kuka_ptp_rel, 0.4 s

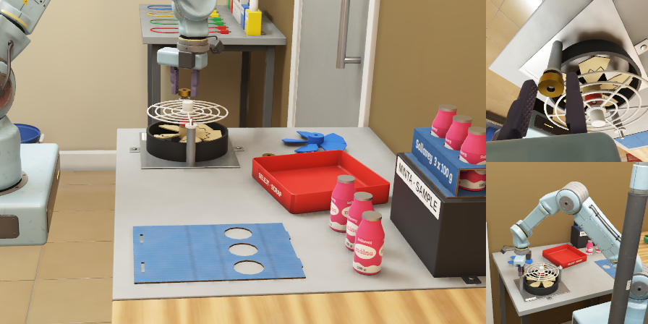R joints -53 39 -18 98 2 54 131, 464 345 107, -1 0 -100, 88 -47 -1, 36. Torso joints 515. Base. Camera 319 -1387 572, 14 93 -34, 99 -14 4

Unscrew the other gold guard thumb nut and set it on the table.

PTP_REL {A1 -2.25, A2 0.15, A3 -3.37, A4 0.81, A5 3.03, A6 0.22, A7 10.36}
